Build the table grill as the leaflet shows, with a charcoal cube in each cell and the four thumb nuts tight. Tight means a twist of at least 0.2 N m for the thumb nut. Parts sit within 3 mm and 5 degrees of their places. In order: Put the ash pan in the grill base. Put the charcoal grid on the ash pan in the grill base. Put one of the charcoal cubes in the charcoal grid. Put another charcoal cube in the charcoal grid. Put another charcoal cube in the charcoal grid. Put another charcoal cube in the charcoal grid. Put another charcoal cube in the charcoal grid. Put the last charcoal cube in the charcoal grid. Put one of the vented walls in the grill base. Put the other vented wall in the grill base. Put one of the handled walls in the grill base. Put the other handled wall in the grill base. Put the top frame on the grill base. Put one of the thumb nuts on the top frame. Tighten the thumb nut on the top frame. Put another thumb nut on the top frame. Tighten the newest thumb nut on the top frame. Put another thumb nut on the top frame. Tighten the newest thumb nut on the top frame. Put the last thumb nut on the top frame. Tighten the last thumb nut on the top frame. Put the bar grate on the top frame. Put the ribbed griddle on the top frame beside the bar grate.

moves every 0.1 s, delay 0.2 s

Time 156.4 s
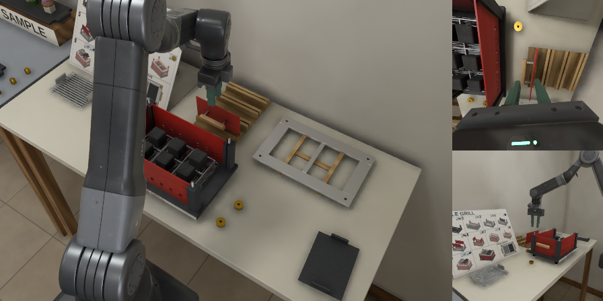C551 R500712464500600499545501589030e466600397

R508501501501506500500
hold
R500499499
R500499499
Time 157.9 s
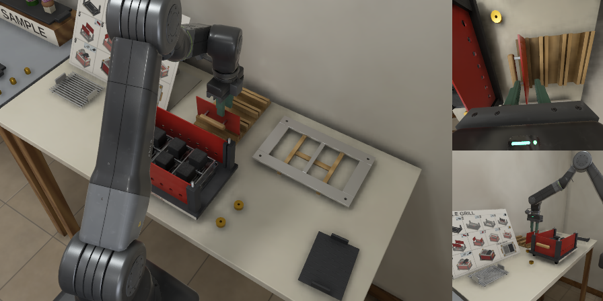C551 R504725465500600500555500583030e470607403

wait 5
R500499499500500500470
hold
hold
hold
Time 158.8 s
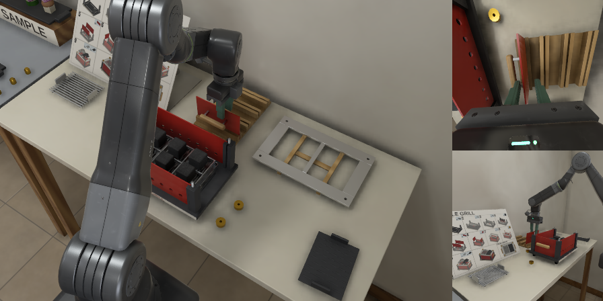C551 R504726465500600500555500583030e470607403

hold
hold
R500493499
R500482499
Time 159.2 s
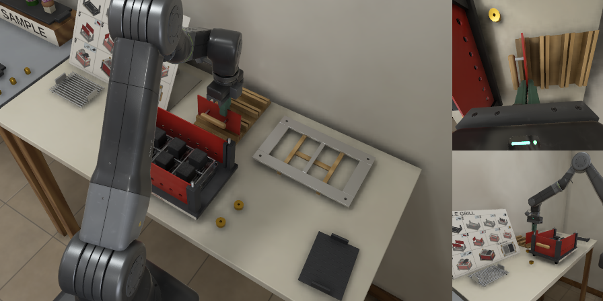C551 R504726465500600500555500583003e470607403

R499467498
R499453497501498500500
R499449490501492500500
R498451479501482499500
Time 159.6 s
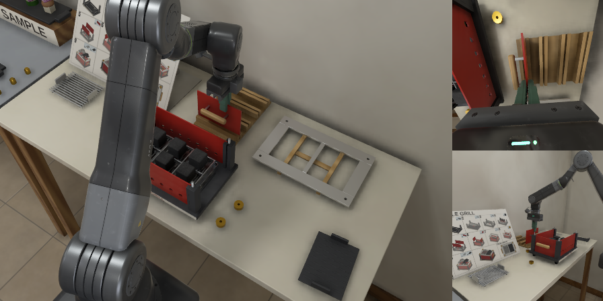C551 R504717465500600500555500584003e468602397

R496455469501474499500
R495458463501470499500
R496464462502467498500
R496473461501466498500
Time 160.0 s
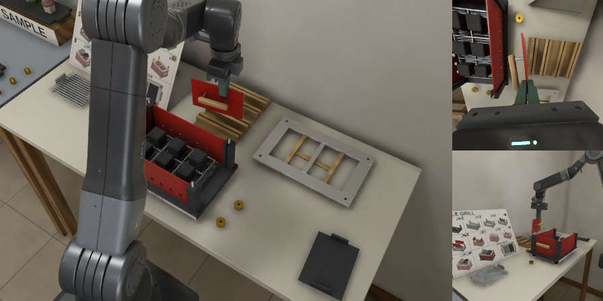C551 R502697455501600502528498596003e464590381

R495481461501467497500
R495485461501467497500
R495486460500466497500
R495487461500466497500
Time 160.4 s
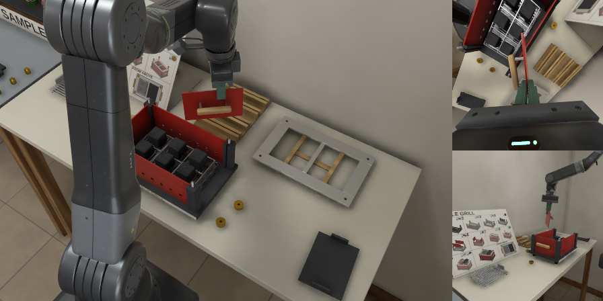C551 R500686439504600505477496597003e459581362

R495488463500468497500
R495488465500470497500
R496494470500475497500
R497504477500481498500
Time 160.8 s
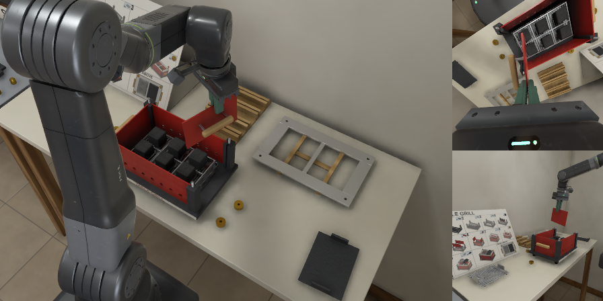C551 R499681422506599508433497575003e455577345

R499511486499487498500
R499512494499494499500
R499508498
R500503499500500500500
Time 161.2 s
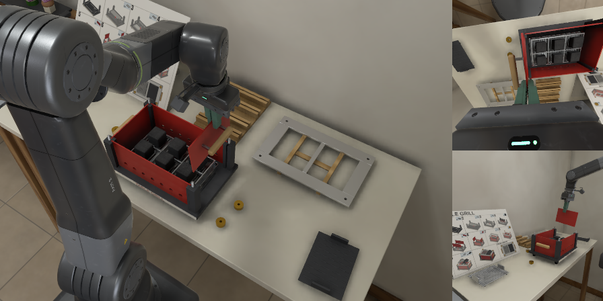C551 R498684414507599510416500555003e453577341

hold
hold
hold
hold
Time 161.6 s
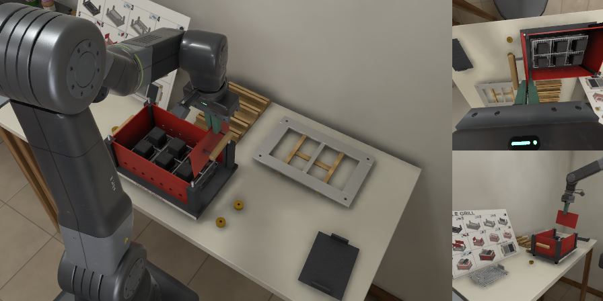C551 R498686414507599510416500555003e454577342

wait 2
R499505499
R499512500
R500514500
R500512499
R500509499
R499507499
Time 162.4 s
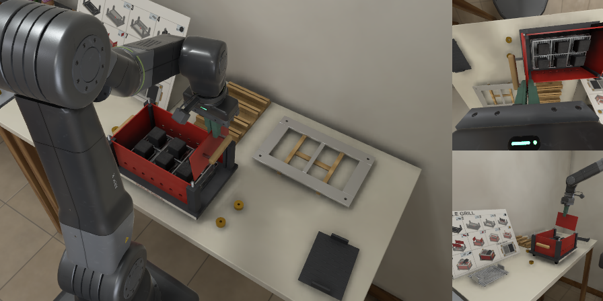C551 R498691414507599510416500555003e455577345

R499504498
R498502497499499501500
R500503499497499502500
R502505502494500503500
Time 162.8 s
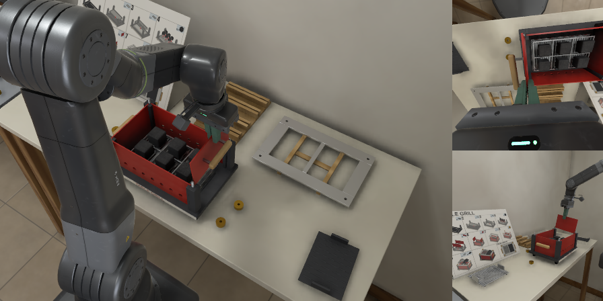C551 R497694414507599510416500555003e455578347

R503508503493500504500
R503509504494500504500
R502505502
R500501500499500501500
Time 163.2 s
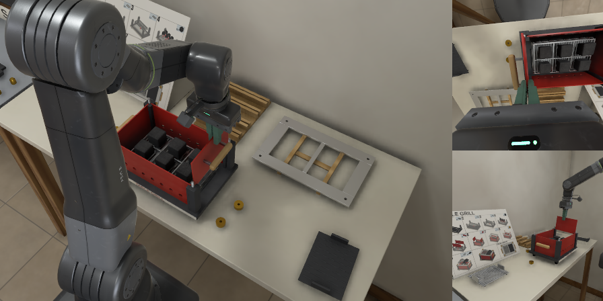C551 R498697415501600502416500554003e459580355

hold
hold
R500507499
R500516499
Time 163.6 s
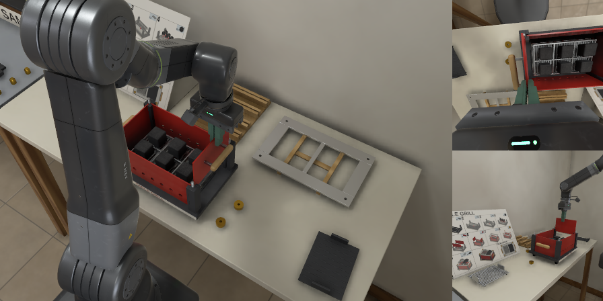C551 R498699415500600500416500554003e459580356

R500521500
R500522499
R499523499
R499522499
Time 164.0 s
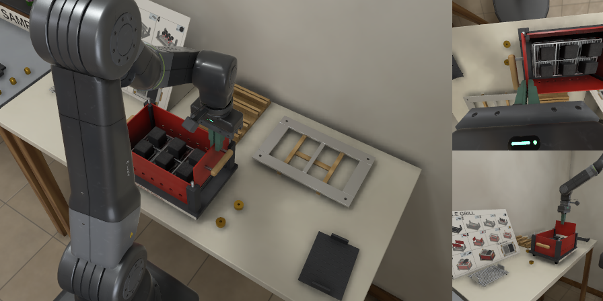C551 R499705415500600500416500554003e461581361

R500520499
R500518499
R500514499
R499508499
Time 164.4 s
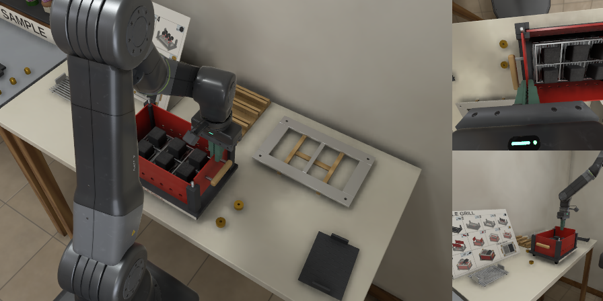C551 R499715415500600500416500554003e464584369

R499503499
hold
hold
R500500499500500500533
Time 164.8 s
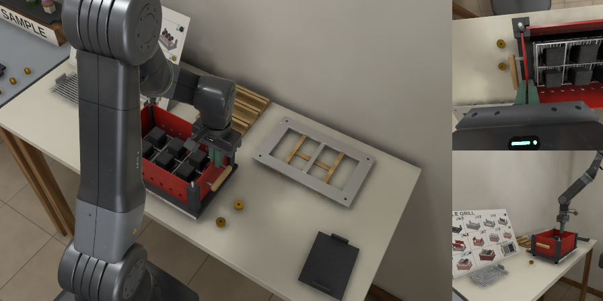C551 R498720415500600500416500554003e465586373

hold
hold
hold
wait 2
R500493499
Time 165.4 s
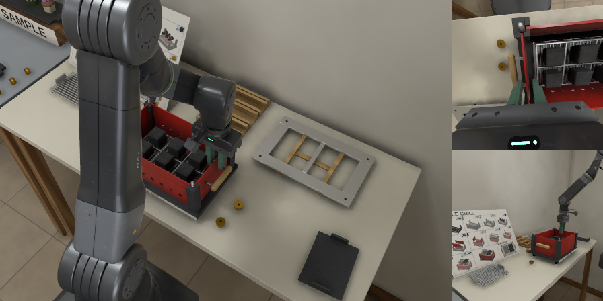C551 R499720415500600500416500554036e465586373

R500483499
R503472500
R510465503
R523470507
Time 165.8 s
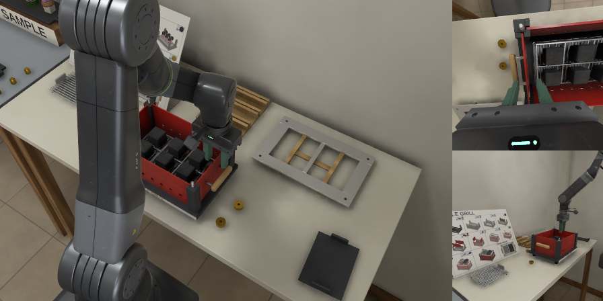C551 R499715415500600500416500554036e464584368

R538485513
R547501516
R549510516
R547515516
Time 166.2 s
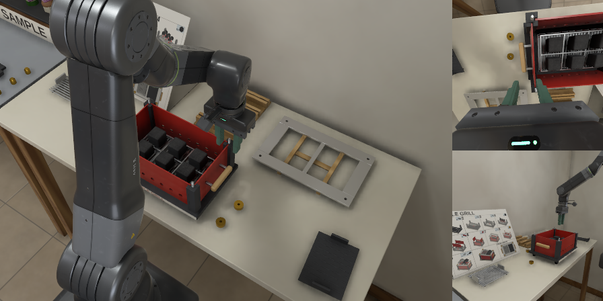C551 R511706420500600500416500554036e469585369

R545519515
R544522514
R544523514
R544522515
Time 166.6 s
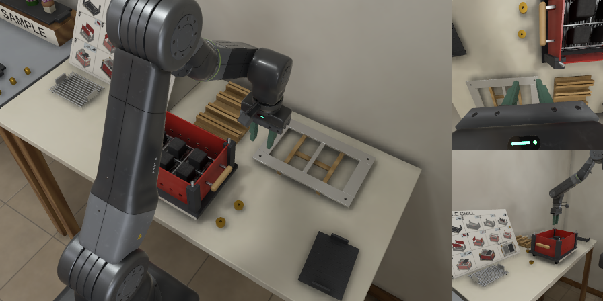C551 R532713427499600500416500554036e483594380

R543522515
R541521513
R538520512500501499500
R532517511
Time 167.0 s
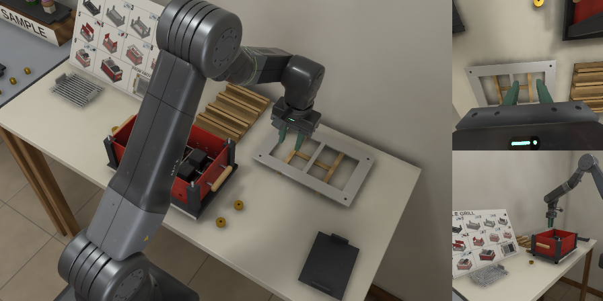C551 R551723433499600500416500554036e497607390

R526513509
R519509506
R513506504
R507503502
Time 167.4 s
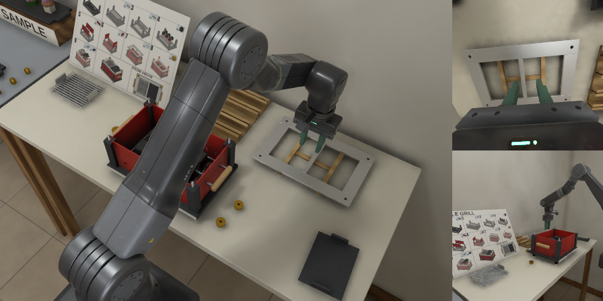C551 R565730438500600500416500555036e505617394

hold
hold
R499499500
hold
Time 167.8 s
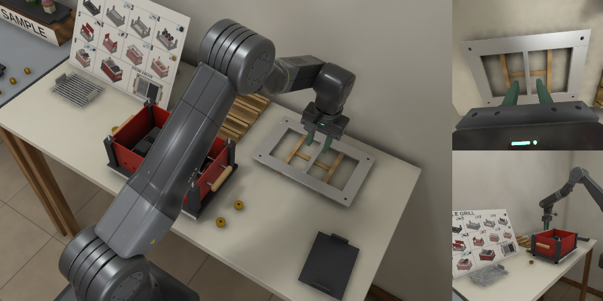C551 R567732439500600500416500555036e507619395

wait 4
R498499499
hold
hold
R499499500
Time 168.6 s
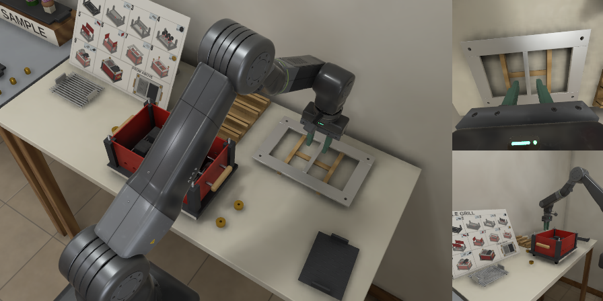C551 R567732439500600500416500555036e506618395

hold
R499500500
R499506499
R499512499
R499518499
R499520499
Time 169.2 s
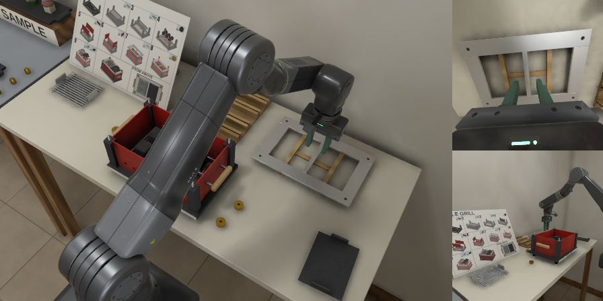C551 R567735439500600500416500555036e507620396

R499519499
R500515500
R499511500
R499507499
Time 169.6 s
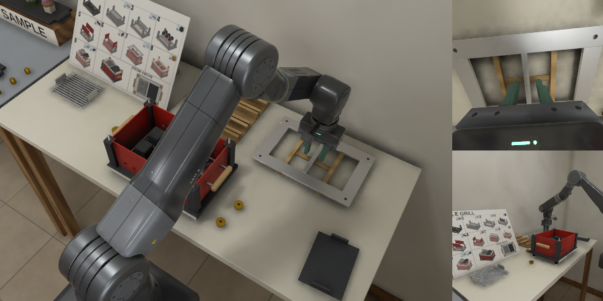C551 R567743439500600500416500555036e509624398

R499503499
hold
hold
R499499500501500500464
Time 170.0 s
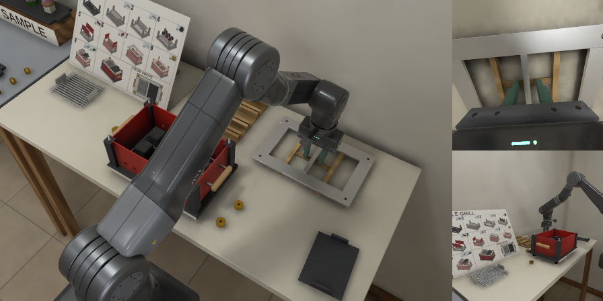C551 R567745439500600500416500555036e510625399

hold
R499499499500500500500
hold
hold
hold
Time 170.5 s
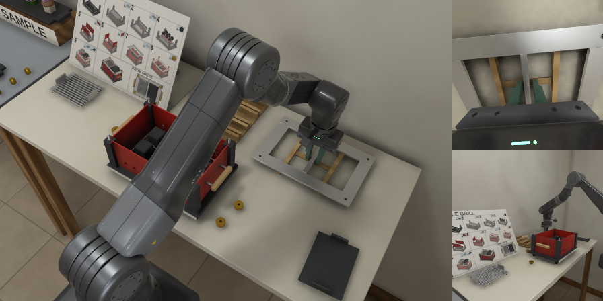C551 R567745439500600500416500555011e510625398

R499497500
R498488499
R495476499
R488463499
R481455498
R476451497
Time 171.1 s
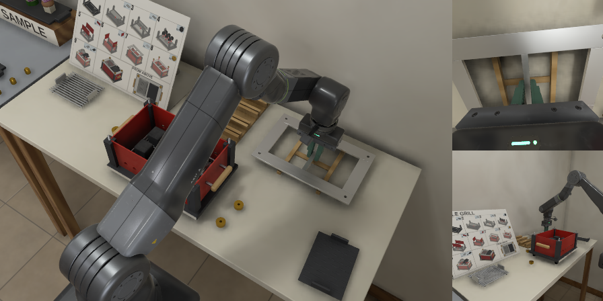C551 R566739439500600500416500555012e506619396

R473451497
R473452497
R471453497
R465461496
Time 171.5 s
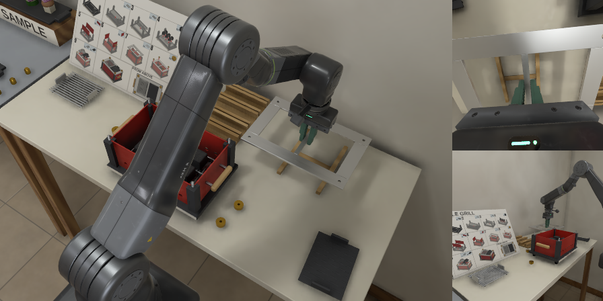C551 R555719438500600500416500555012e495605388

R458470495
R452482495
R448492495
R446497494
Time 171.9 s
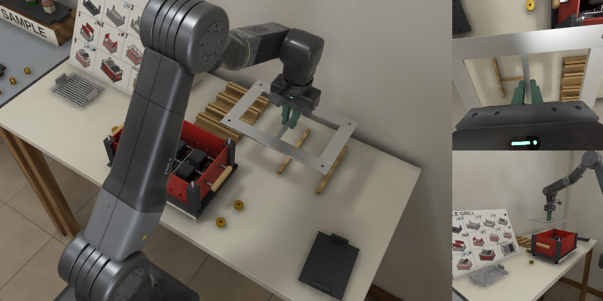C551 R542705436500600500416500555012e485596382

R446497494
R447497494
R447497494
R446497493
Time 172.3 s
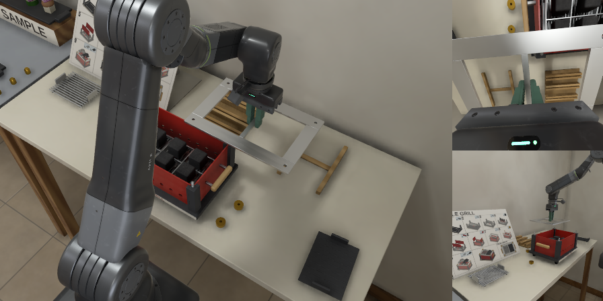C551 R516703434501600500416500555012e469588375

R446497494
R447497494
R448497494
R451497494500499501500
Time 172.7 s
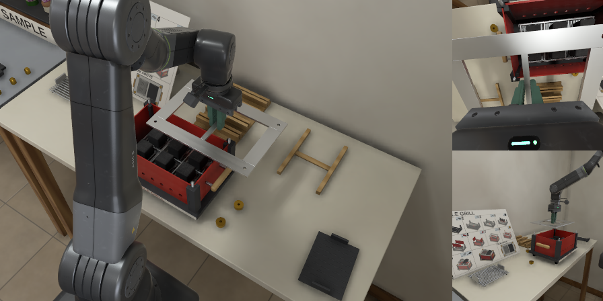C551 R496703432501600500416500555012e461584370

R457499495
R467506496
R478512497
R488512498
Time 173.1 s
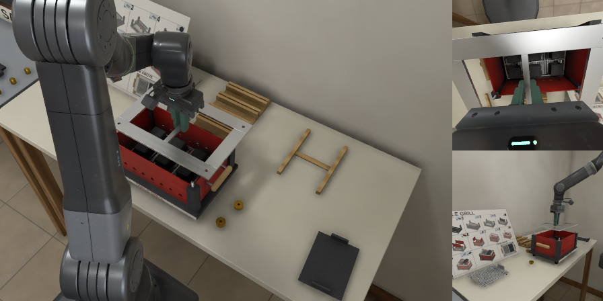C551 R475703430500600500416500554012e453582365

R495509499
R499505499
hold
hold
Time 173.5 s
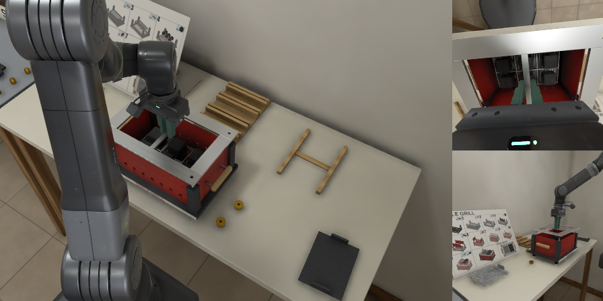C551 R468709429500600500416500554012e451583368

hold
hold
hold
R501498499
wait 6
R500499498
R501501498
R501503498
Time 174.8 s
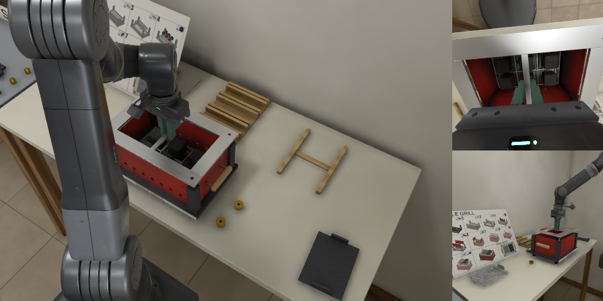C551 R468709429500600500416500554012e451583368

R500504499
R500503499
R500503499
R500503499
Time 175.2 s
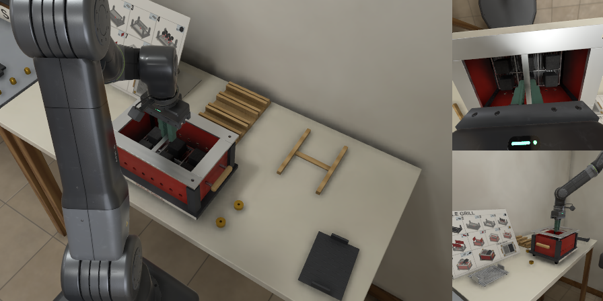C551 R468711429500600500416500554012e451584369

R500503499
R500503499
R500503499
R500503499
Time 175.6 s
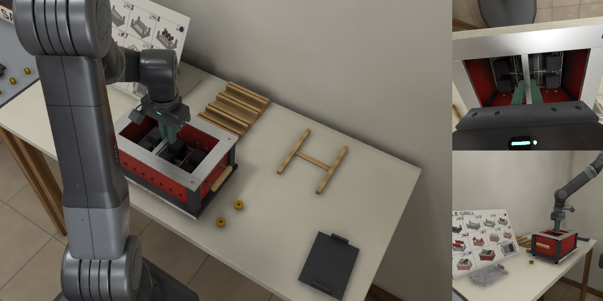C551 R468713429500600500416500554012e451584371

R500503498
R500502498
hold
hold
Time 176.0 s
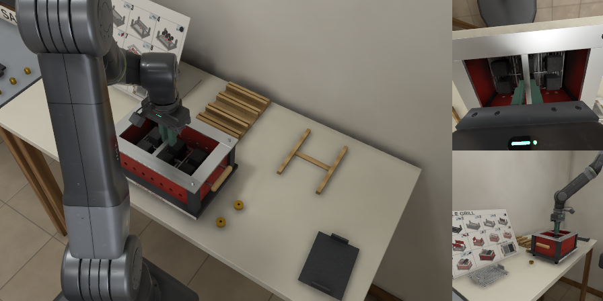C551 R468715429500600500416500554012e451585373

R500498499
hold
hold
hold
R500499499500500500532
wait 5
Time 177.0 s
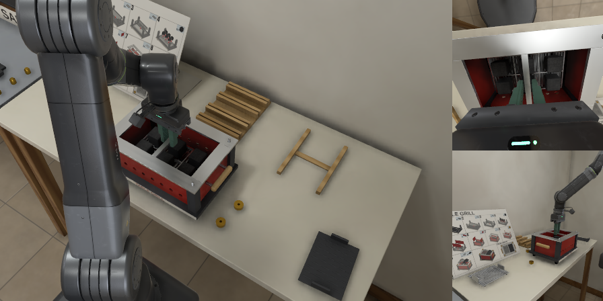C551 R468715429500600500416500554039e451585373

R500496499
R501486499
R505478496500496500500
R514476491501487501500
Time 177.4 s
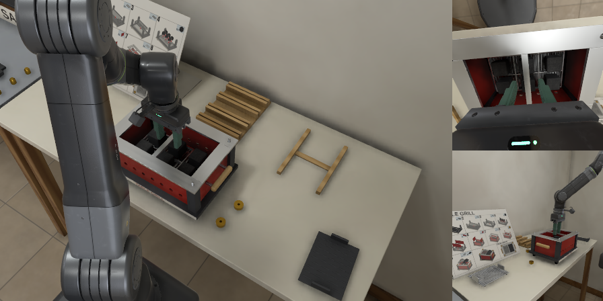C551 R468713429500600500416500554044e451584371

R522481485501478501500
R529491481502472502500
R532500479502469502500
R533503478503468501500
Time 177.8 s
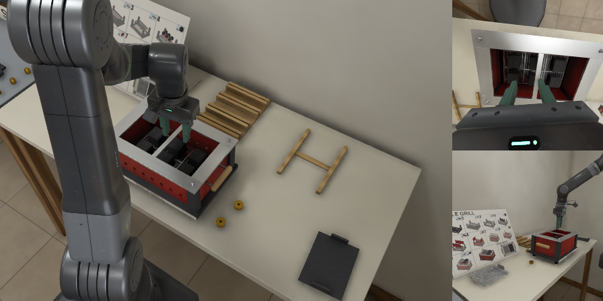C551 R475705424498600501406498533044e453581363

R533503479503468501500
R532502479503468501500
R532503479503467501500
R533504478504467500500
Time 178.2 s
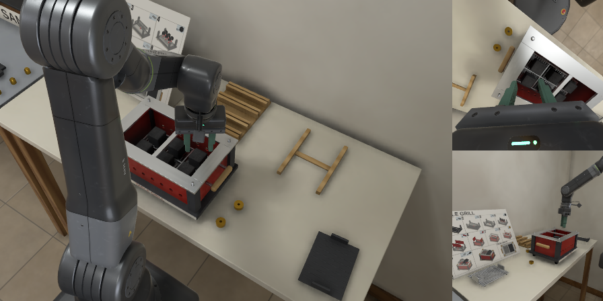C551 R492707414494600504402495480044e460581359

R532510479504468500500
R529522481503471500500
R526532483503474500500
R520536487503479500500
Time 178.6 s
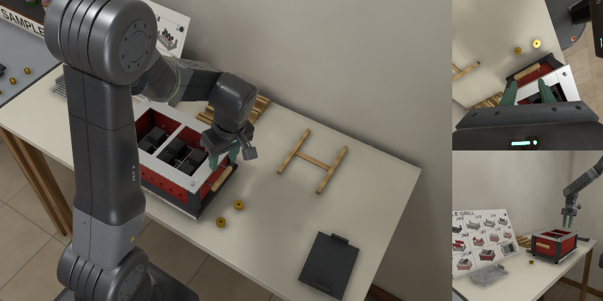C551 R505712405490599506422496438044e468582361

R515534489503484499500
R511529491502488499500
R509522493501491499500
R506515495501494500500
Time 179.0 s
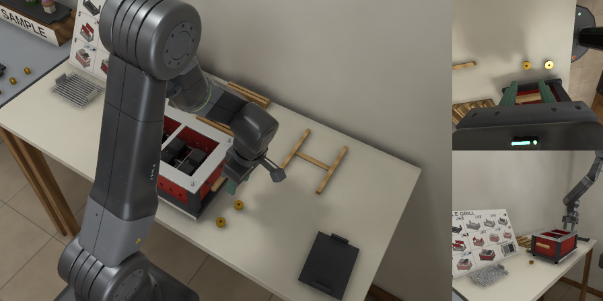C551 R513727401488599507441499420044e480588370

R503509497501496500500
R501504498
hold
hold
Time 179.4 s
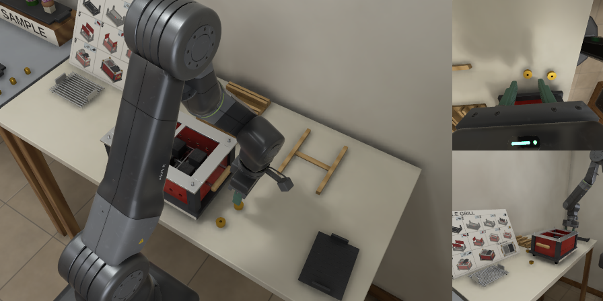C551 R515732399488599508446500416044e484591373

hold
hold
R499499500
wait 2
R498507500
R497515501
R496521502
